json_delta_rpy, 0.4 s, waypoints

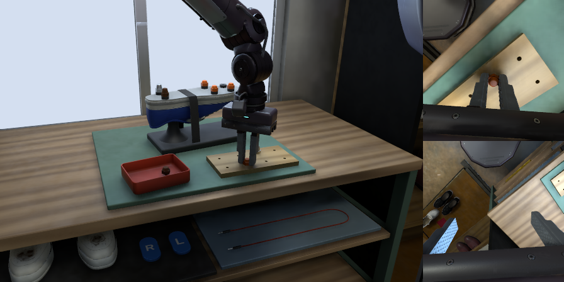R 307 5 380, 0 0 -100, 0 100 0, 110. L 263 367 38, 0 0 -100, 16 99 0, 15. Base. Camera -504 235 406, 89 25 -39, 28 -96 1

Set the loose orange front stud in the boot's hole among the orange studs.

{"right": {"position": {"x": -0.2, "y": 0.3, "z": 0.0}, "rotation": {"roll": 0.1, "pitch": -0.1, "yaw": 0.0}}, "left": {"position": {"x": 7.1, "y": 4.1, "z": 49.8}, "rotation": {"roll": 0.0, "pitch": -0.1, "yaw": 1.3}, "grip": 0.00}, "base": {"forward": -0.1, "left": 0.0, "turn_left": 0.0}}
